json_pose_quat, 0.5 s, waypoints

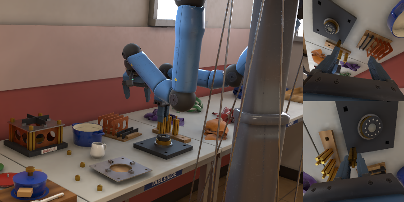R 447 161 115, 0 0 -100, -57 82 0, 22. L 405 297 228, 34 -25 -91, 59 81 0, 86. Base. Camera -1261 707 613, 94 -27 -23, -26 -96 7
{"right": {"position": [0.447, 0.161, 0.115], "rotation": [0.002, -0.297, 0.955, 0.000], "gripper": 0.022}, "left": {"position": [0.405, 0.297, 0.228], "rotation": [0.206, 0.302, 0.928, -0.068], "gripper": 0.086}, "base": [0.000, 0.000, 0.000]}

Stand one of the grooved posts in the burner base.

{"right": {"position": [0.447, 0.161, 0.103], "gripper": 0.000}}
